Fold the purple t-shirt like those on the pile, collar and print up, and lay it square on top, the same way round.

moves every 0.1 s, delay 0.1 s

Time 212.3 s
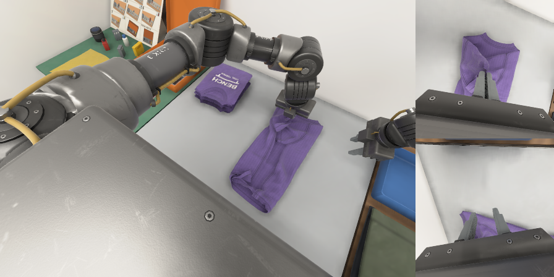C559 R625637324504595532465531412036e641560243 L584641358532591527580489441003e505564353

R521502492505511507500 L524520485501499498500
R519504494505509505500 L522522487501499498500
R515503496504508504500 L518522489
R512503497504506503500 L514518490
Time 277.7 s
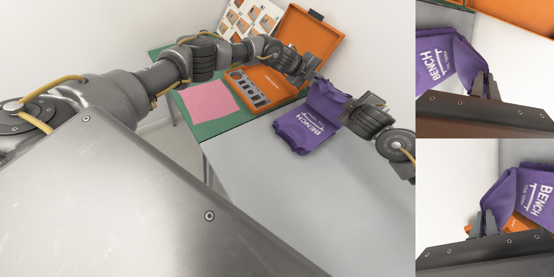C559 R628624361545549575456585471008e626596246 L608624391586549512544415530008e492577358

R487508491 L487508490501500500500e481506507
R487508491501500499500 L487507491501500499500e481507506
R487508491e503499496 L487508490
R487509491501500499500 L487509491
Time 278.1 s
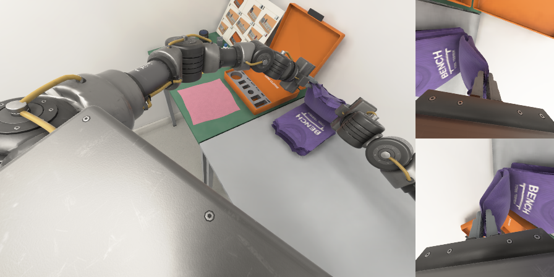C559 R623627357545548575457586471008e627597244 L603627387587548513544415529008e484580360

R488509491 L488510491501500499500
R488510491500500499500 L489510492
R489510492 L488511492
R489511492501500499500 L489511492500500499500
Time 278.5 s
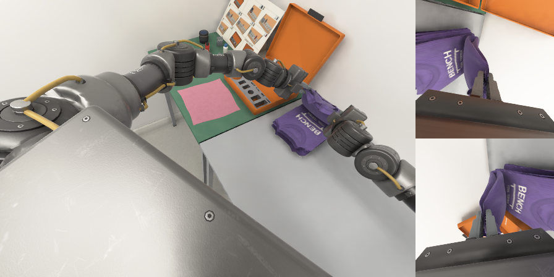C559 R618631353546547575458586472008e627597243 L598631384587548513543414528008e478584361

R489512493501500499500 L489512492501500499500
R490513493501500499500 L490513492
R490513493501500499500 L491512493501500499500
R491514493501500499500 L491514494501500498500
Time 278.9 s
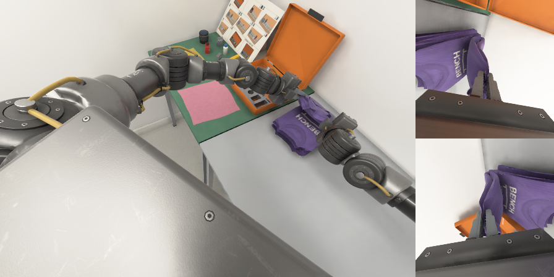C559 R614637351547545576459587473008e627597243 L594637381588546514542413527008e473588360

R492514494501500498500 L491514494
R492514494501500498500 L492514493501500498500
R492514494501500498500 L493514494501500498500
R493514494501500498500 L492515494501500498500
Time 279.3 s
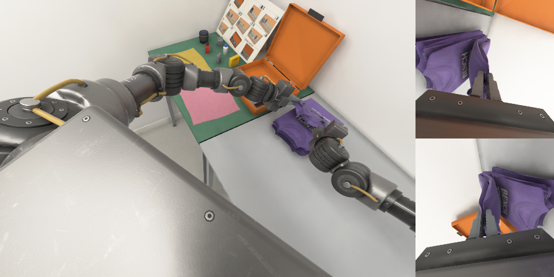C559 R611642348548543576461588474008e626596246 L591642378589544514539412526008e470593359

R494515495501500498500 L493515495502500498500
R493515495502500498500 L493516495502500498500
R493516495502500498500 L494516496502500497500
R494515496501500497500 L494516496
